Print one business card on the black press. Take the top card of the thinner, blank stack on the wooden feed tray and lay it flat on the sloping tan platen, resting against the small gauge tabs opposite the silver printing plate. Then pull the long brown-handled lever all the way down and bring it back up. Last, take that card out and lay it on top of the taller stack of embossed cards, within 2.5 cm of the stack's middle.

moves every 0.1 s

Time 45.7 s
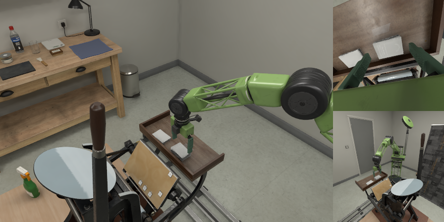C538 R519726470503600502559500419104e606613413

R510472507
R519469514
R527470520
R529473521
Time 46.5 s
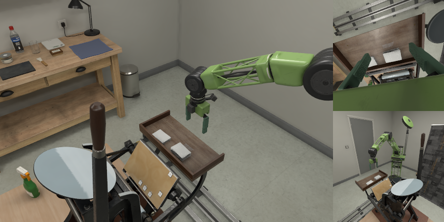C538 R536706482503600502559500419104e621599417

R504496503
hold
hold
hold
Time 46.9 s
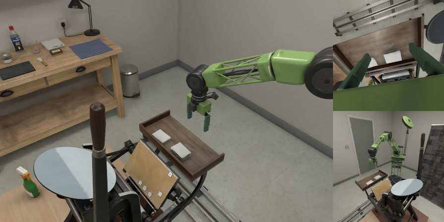C538 R537705482503600502559500419104e621598418

hold
hold
hold
hold
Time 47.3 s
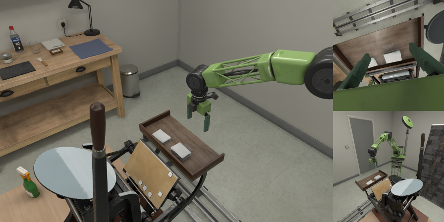C538 R537705482503600502559500419104e621598418

hold
hold
hold
hold
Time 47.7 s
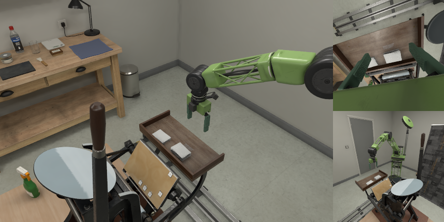C538 R537705482503600502559500419104e621598418

done
